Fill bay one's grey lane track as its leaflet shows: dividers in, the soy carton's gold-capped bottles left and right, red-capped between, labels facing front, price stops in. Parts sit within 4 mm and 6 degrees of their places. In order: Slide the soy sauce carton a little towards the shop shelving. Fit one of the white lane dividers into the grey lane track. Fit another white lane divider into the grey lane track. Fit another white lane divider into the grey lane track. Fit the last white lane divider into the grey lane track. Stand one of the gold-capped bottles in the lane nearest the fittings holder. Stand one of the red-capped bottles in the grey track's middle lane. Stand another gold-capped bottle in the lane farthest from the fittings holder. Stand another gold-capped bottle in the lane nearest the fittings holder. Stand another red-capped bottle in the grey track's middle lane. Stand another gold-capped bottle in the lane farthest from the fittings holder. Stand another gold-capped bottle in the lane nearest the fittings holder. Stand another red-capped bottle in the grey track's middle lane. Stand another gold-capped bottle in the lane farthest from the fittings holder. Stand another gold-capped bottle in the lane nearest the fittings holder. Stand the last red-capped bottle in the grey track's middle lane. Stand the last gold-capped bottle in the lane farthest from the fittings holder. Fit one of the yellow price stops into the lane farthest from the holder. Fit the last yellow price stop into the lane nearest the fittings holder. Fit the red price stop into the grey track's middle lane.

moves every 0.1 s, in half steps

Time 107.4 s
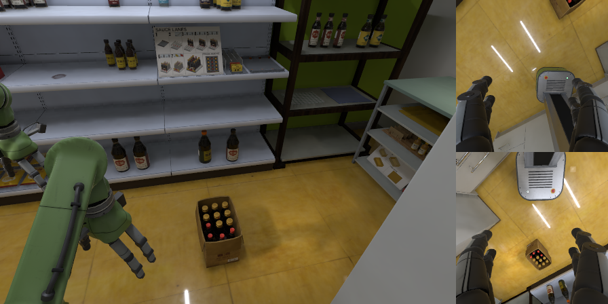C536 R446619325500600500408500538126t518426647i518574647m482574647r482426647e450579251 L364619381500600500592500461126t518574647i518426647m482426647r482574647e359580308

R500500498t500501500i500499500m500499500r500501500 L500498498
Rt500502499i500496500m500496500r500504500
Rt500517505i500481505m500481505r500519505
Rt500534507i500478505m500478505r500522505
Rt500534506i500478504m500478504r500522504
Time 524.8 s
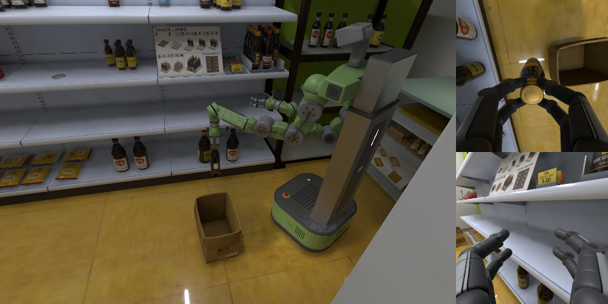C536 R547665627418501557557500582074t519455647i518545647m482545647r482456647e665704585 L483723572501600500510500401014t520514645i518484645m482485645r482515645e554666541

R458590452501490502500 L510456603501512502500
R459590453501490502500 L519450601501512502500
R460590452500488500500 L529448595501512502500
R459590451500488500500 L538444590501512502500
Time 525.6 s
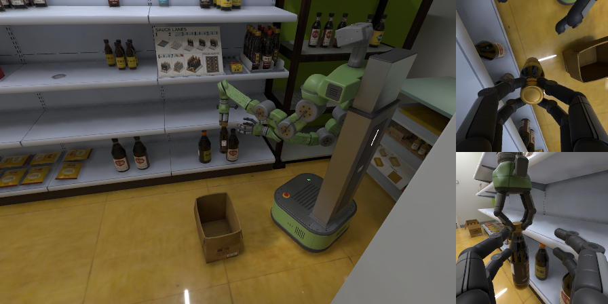C536 R526706608411500545545499589074t519455647i518545647m482545647r482456647e660707583 L498703613500600500491500400014t520514645i518484645m482485645r482515645e555652561

R450542508497498500500 L534460547500506500500i501543471m501542470r501458471
R465524511 L523470531500504500500i501543471m501542470r501458471
R482510510 L513480515i501543471m501542470r501458471
L507488505500502500500i502543471m501542470r502458471
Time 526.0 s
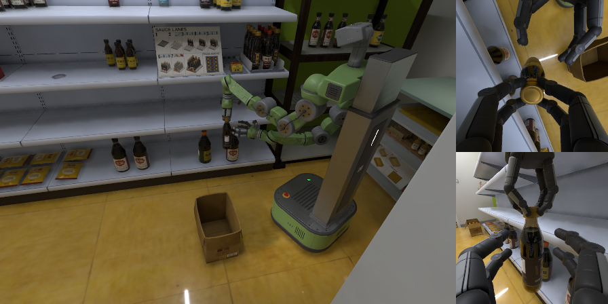C536 R519711610411500545545500589074t519455647i518545647m482545647r482456647e652705583 L502699619500600500489500401014t520514645i518484645m482485645r482515645e557649566

Li502543471m502542470r502458471
Li502543471m502542470r502458471
Li502543471m502542470r502458471
Li502543471m502542470r502458471
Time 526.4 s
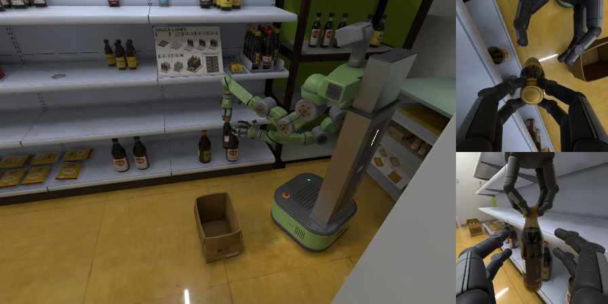C536 R519711610411501545545501589074t519455647i518545647m482545647r482456647e652705583 L502699619500600500488500401014t520514645i518484645m482485645r482515645e557649566

Li502543471m502542470r502458471
Li502543471m502542470r502458471
Li502543471m502542470r502458471
Li502543471m502542470r502458471
Li502543471m502542470r502458471
L504490499i502543471m502542470r502458471
R500496500 Li502543471m502542470r502458471
Li502543471m502542470r502458471
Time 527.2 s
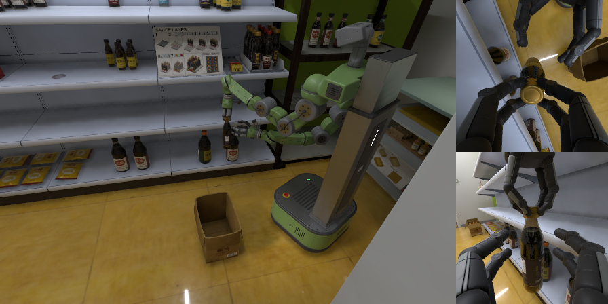C536 R518711610411501545545500589074t519455647i518545647m482545647r482456647e652705583 L502699619500600500488500401014t520514645i518484645m482485645r482515645e557649566

Li502543471m502542470r502458472
Li502543471m502542470r502458472
Li502543471m502542470r502458472
L502492499500506500500i502543471m502542470r502458472
L502492499500514500500i502543471m502542469r502458471
